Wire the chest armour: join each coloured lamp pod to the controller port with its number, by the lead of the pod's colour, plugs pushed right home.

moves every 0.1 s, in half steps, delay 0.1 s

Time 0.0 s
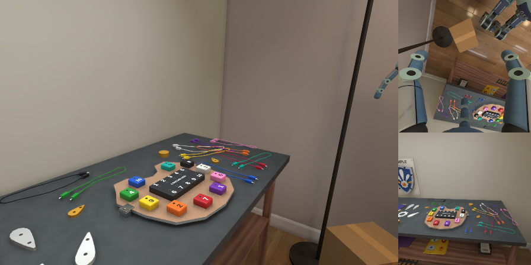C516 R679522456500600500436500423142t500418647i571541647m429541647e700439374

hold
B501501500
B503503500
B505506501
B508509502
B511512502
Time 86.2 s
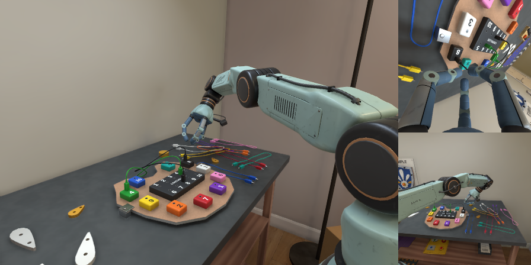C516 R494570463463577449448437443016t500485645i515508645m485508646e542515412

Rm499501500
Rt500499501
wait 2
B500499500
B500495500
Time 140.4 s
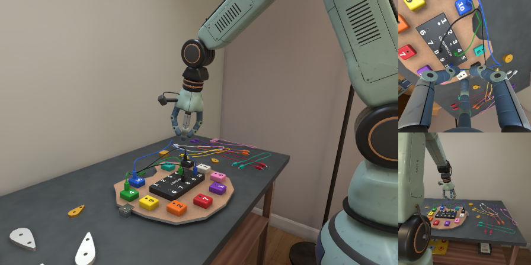C516 R492555431484598514500486599022t500481647i516510646m484509647e562445382

R565502564468518502500
R565502564468518504500
R567504562470518504500
R567504562470518502500
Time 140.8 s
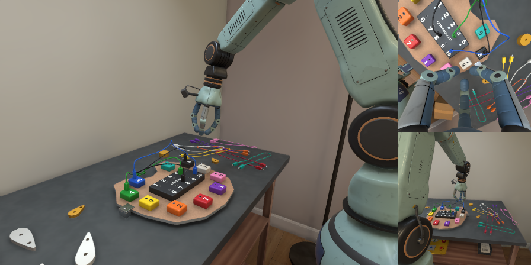C516 R508555446481598491515512598022t500481647i516510646m484509647e564447392

R569506563468518502500
R567512566468518502500
R569520565468518504500
R567534564470518504500
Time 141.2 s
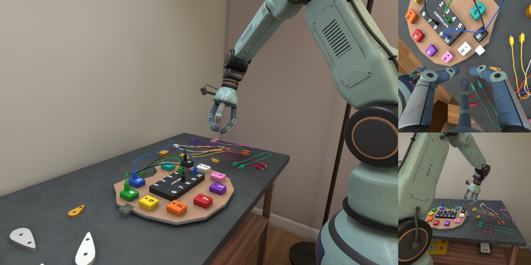C516 R523557459476592470528536589022t500481647i516510646m484509647e565454408

R567546562470518502500
R562560558470516502500
R560572554472516504500
R555580549474516504500
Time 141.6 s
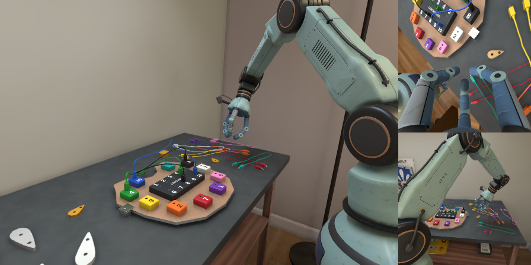C516 R537569471469583454537555575022t500481647i516510646m484509647e569470428

R548580542476514503500
R532574526482510502500
R516564512488508502500
R504544499494504499500
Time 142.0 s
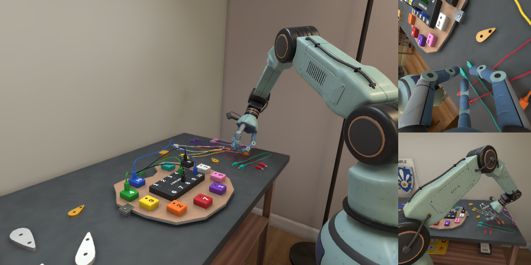C516 R543583477463575445541566563022t500481647i516510646m484509647e573484440

R499526494
R497514494500500500500
hold
hold
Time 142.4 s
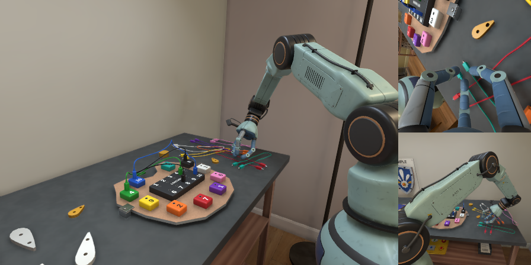C516 R543589476463574444542567561022t500481647i516510646m484509647e573489442

hold
hold
R490510485502504500500
R480520472502506500500
R483524478
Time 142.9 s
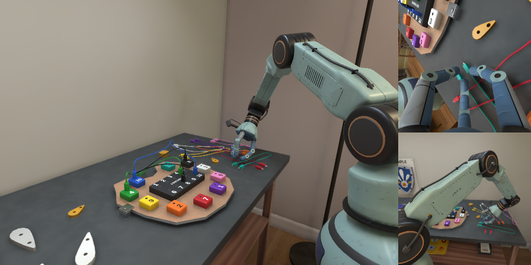C516 R542590474462575446543566561022t500481647i516510646m484509647e573488442

R493526491
R498518498
R500510498
hold
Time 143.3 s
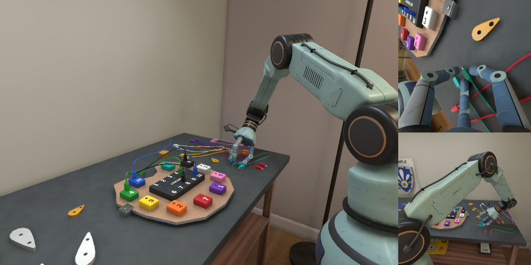C516 R540594472462575446544566561021t500481647i516510646m484509647e571488442

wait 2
R500502500t500505500i496498500m504498500
R500506500
R498508500t500505500m504498500
R498508500t500505500i496499501m504499501
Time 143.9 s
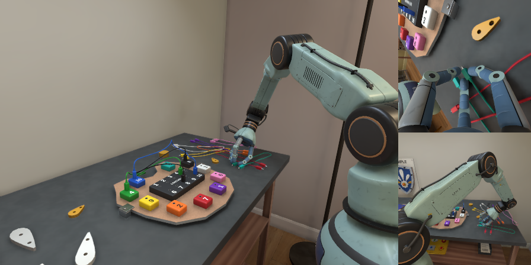C516 R541595472462575446544566561014t500485647i514507646m486507646e571489442

R500508500t500503499i497500499m504500499
R500508498t500511493i485494491m516494491
R498508498t500516489i478490484m522491484
R498504498t500518489i475489482m525489482
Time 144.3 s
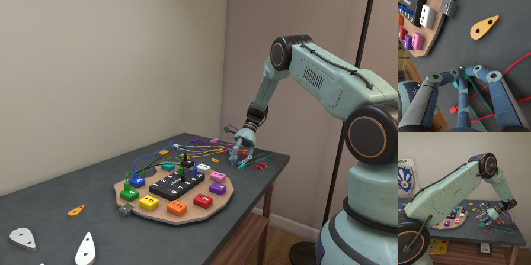C516 R540596472461575446544566561006t500490645i511503645m489503645e571490442

R500492500t500523484i469486474m531486474
R500478500t500524483i466485471m533486471
R500458500i465485470m533486471
R500446500t500521485
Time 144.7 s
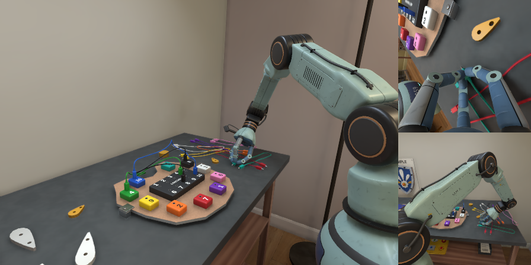C516 R540592472461575446544566561002t500494643i511502644m491502643e571486441

R500452500i465485469
R500466500
R500482500t500520485
hold
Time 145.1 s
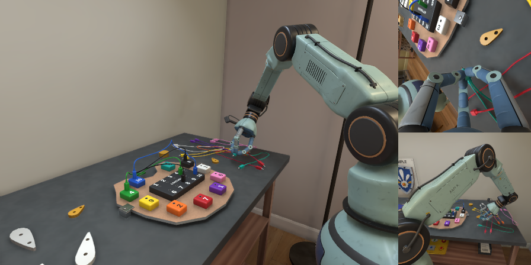C516 R540584472461575446544566561002t500494643i511502644m491502643e572482438

hold
Rm533486471
hold
R499498496502502498500t500520486i464486468
R499490476505504493500
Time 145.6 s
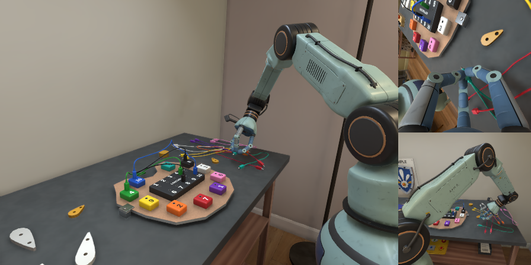C516 R540583472462575446544566561002t500494643i511502644m491502643e572482438

R498480452508506487500m533487471
R493472432511510478500
R490466425514514472500t500519486
R482462428516514470500
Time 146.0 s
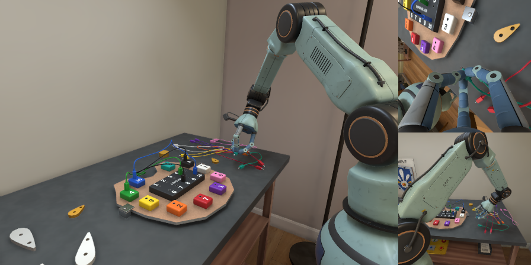C516 R539578459470585456558553562001t500494643i511502644m491502643e569465424

R475462437516514470500
R467462448518514467500i463487468m534487471
R462462457518514467500i463487467
R457462463516514470500
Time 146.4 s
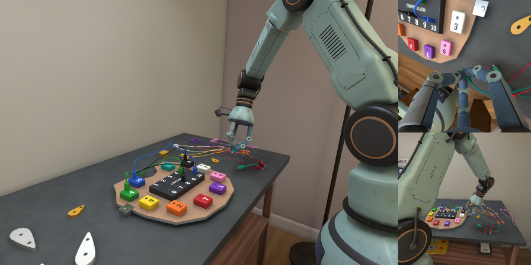C516 R534571448485594469572532561001t500494643i511502644m491502643e566455409

R454464470514514470500t500519487
R448466475516514470500m534487470
R446470475516514470500
R444476475516514472500t501518487
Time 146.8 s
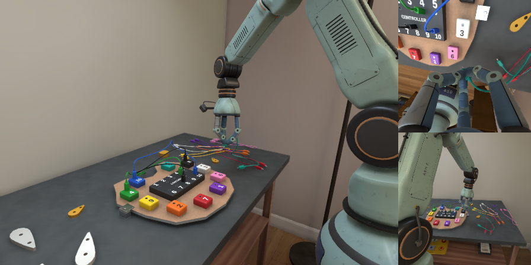C516 R524563442504598481583507556001t500494643i511503644m491502643e562450397

R440484478516516470500
R437490480516516470500t501518488m534487471
R435496485516514470500t501517488
R433500485518514469500t501517488i462487466
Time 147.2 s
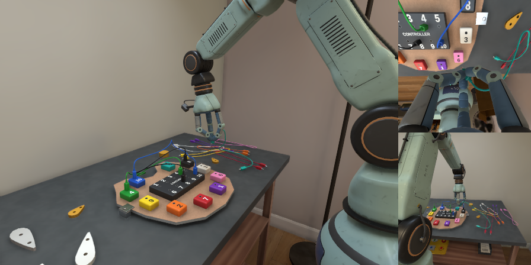C516 R512560438525597492587481546001t500494643i511503644m491502643e554453395

R429504485518514471500t501517488m534488471
R427506486516514472500t501517489
R425514486516516470500t501517489
R436540489516516470500t501516489
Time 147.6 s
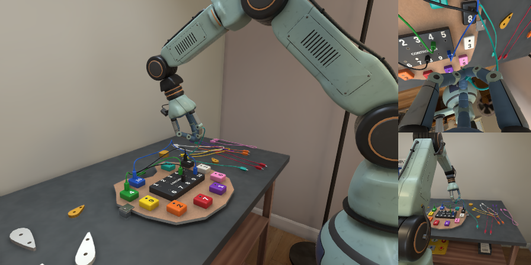C516 R497560435546589500584457533002t500494643i511503644m491502644e538464396

R451566493516514472500t501516489i463488467
R473574498511508480500t501516489i463488468
R492566499507504489500t501516490
R500550500t501515490i463488467m534488472
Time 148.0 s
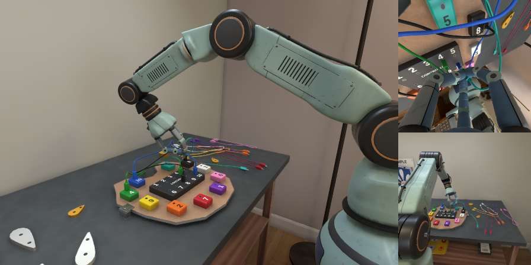C516 R488573434561579504577439520002t500494643i511503644m491502644e522484398

R500532500t501515490
R500514500t500521484i467485472m531485473
R502504500500500500500i467485473
Rm531485474
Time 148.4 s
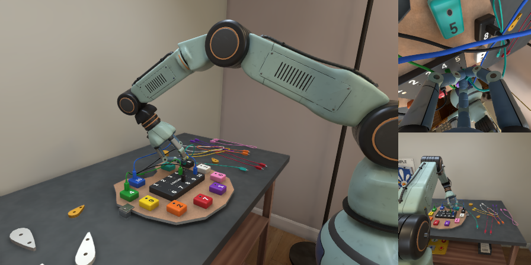C516 R489579434562578505576438520001t500494643i511502644m491502643e519489398

R500500500t500521485
Ri467485472m531485473
hold
hold
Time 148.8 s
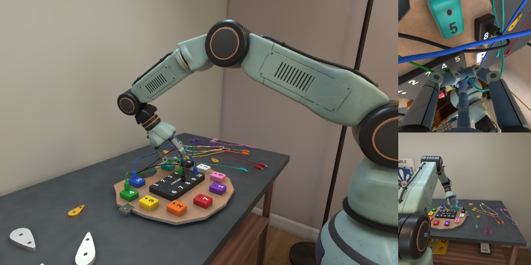C516 R489579434562578505576438520001t500495643i511502644m491502643e519490398

R502512500499500496500
R506522499499500494500
R506524497
R506518497
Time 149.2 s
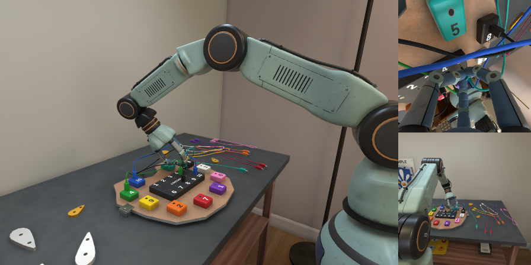C516 R489582434564577504575437520001t500495643i511502644m491502643e518492399

R502512498
R498512498
R498512498
R500512500
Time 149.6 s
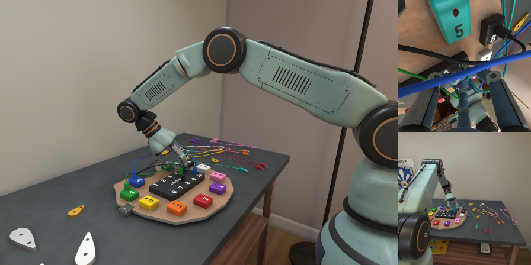C516 R489584434564577505575436520001t500495642i511503644m491502643e518493399

Rt500519486i467485473m531485474
R504508499
hold
hold
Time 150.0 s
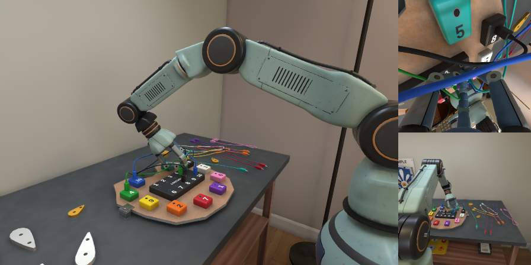C516 R490584434564577505575436520001t500496642i511503644m491502643e518493399

R502514500
R500520500i468485474m530486475
R500522500
R500520500
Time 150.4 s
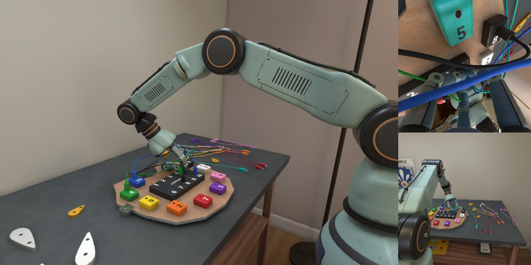C516 R490586434564576505575436520001t500497642i511504644m490503644e517494399

hold
R500518500t500517487
hold
Rt500516488
hold
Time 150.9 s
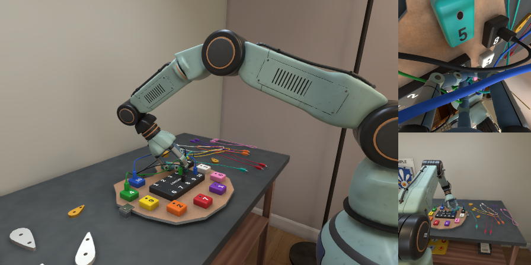C516 R489586434564576505574436519000t500498641i511505644m490504644e517495399

hold
R502508500t500514490i471485477m528486478
R502500500t500502498i483492490m516493491
R500500500t500489503i499502500m500502500
R500502500t500485504i505506502m494506503
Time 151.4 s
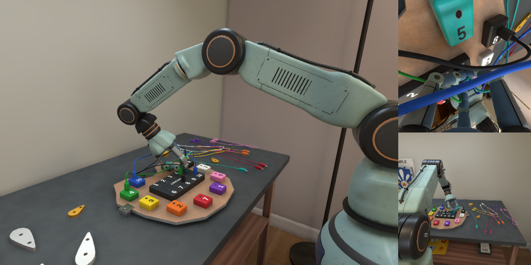C516 R490585434564576505574436520003t500494643i511504645m490503644e517494399

R500500500t500485504i506506502m493507503
R498492500t500491503i505505502m494506502
R488472498t500491504i503502501m497502501
R475450495t500493503i501500500m499500500
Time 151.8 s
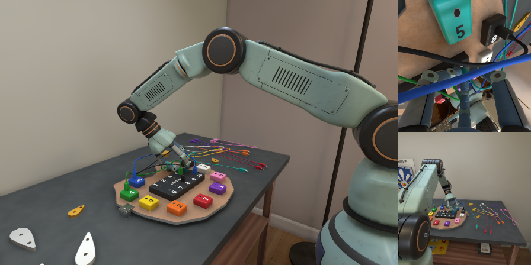C516 R489584433564577505575436520022t500482646i517510647m483510647e518493399

R471426492498498500500t500499501i499499500m501499500
R471412492494492501500t500502500
R479418497486484502500t500502499
R492432501478476505500
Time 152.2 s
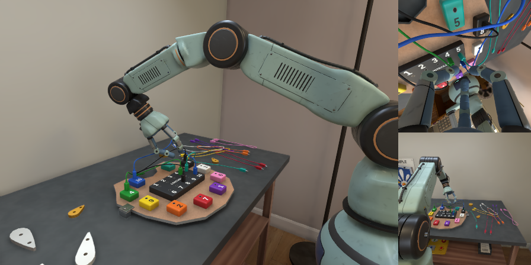C516 R483568432563577505574438525023t500480648i517510647m483510647e518490396

R507446509475474505500
R522458515475472505500t500501500
R533474520475472505500
R539486521475472505500
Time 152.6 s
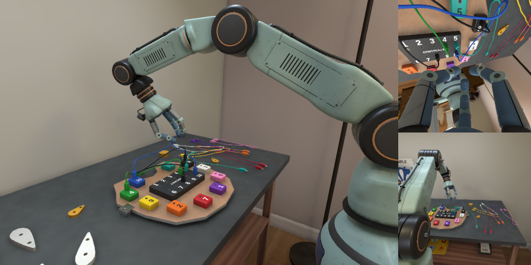C516 R485557434559581503569448550022t500481647i516509647m483510647e523483396

R539492523475472505500
R539494523475472505500
R539496521475472505500
R537498521475474505500
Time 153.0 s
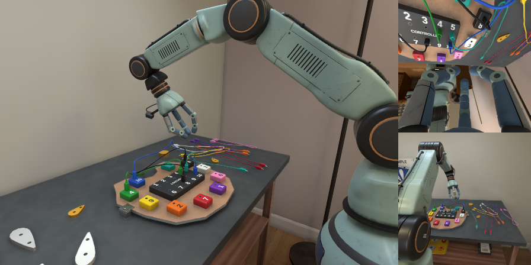C516 R494555439555583499558463572021t500481647i516509647m483509647e529475399

R537498521476474505500
R535498521476472505500
R537500519475472505500
R535500519475472505500
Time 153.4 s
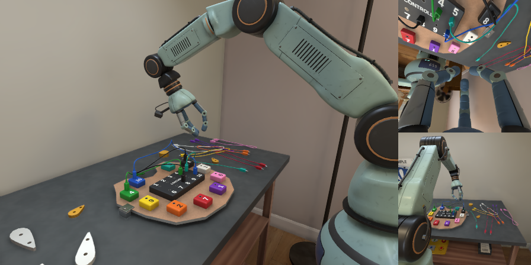C516 R502555443553585494542480588021t500481647i516509647m483509647e535470401

R535498521475472505500
R535500519475472505500
R535502519475472505500
R533502520475472505500
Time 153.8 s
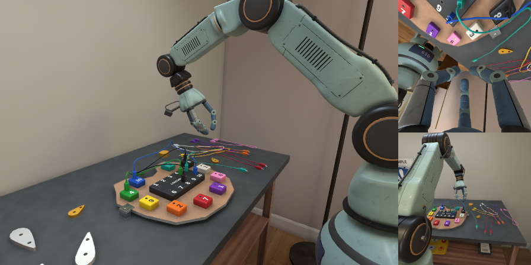C516 R510555447551585488523499597021t500481647i516509647m483509647e539468403

R533506520475472505500
R533508520476472505500
R533512520476472505500
R533514518475472505500
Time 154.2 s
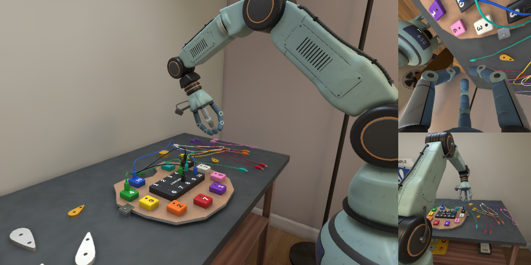C516 R518557452550585482499521598021t500481647i516509647m483509647e543468408

R530518516475474505500
R530520516475472505500
R528524516475472505500
R528528516476472505500
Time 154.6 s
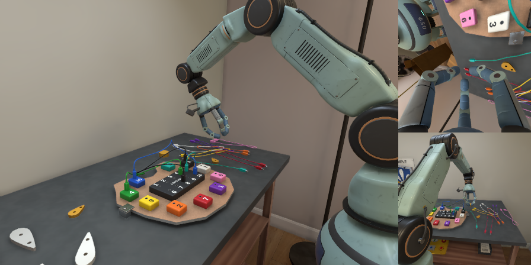C516 R524560455551583477481537591021t500481647i516509647m483509647e544469411

R526530517476472505500
R524534513475472505500
R522536513475472505500
R522540513475472505500
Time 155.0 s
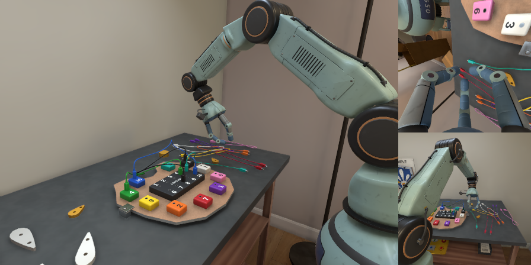C516 R529567458553580472461552576021t500481647i516509647m483509647e544473415

R520542513476472505500
R522544513476472505500
R524548511475472505500
R525552509475474505500
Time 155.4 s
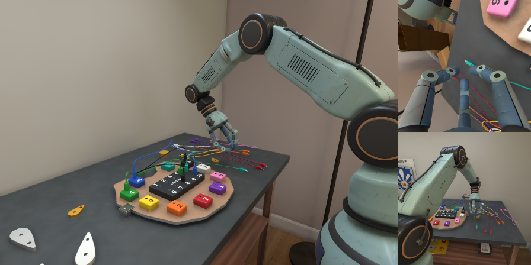C516 R534576461556577469445562555021t500481647i516509647m483509647e543480421

R523548505480478505500
R520540499486484504500
R516530496492490503500
R512522496
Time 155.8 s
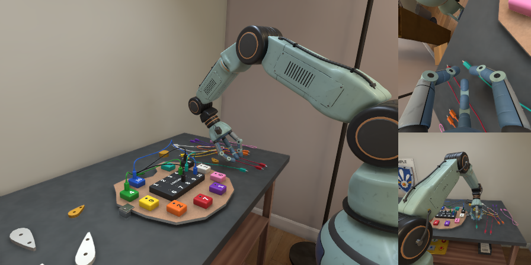C516 R539587461558574467436567537021t500481647i516509647m483509647e542487425

R506512497
hold
hold
hold
hold
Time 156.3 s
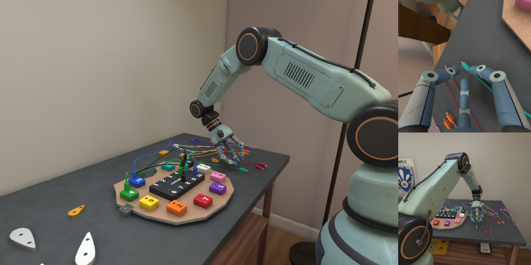C516 R540588461558574467435567537021t500481647i516509647m483509647e542487425

R513510490
R526520482500502500500
R522526487
R509526495
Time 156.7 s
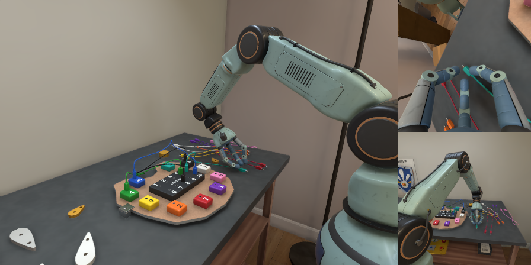C516 R544591458558574467436567537021t500481647i516509647m483509647e543486425

R504518497
R500508498
R500502500
R500502500
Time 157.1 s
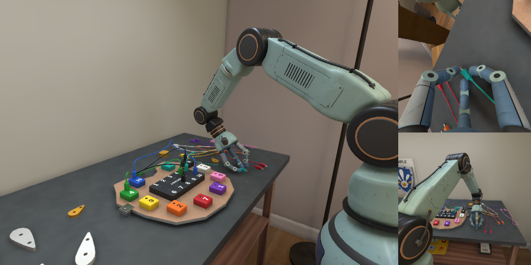C516 R544594458558574466436567537021t500481647i516509647m483509647e542488426

hold
Ri501501500m500501500
hold
Rm500502500
Rt500506500i496498500m505499500
R500502500m504498500
R500506500t500506500i496498500m504498500
R500506500t500504500i496498500m504498500
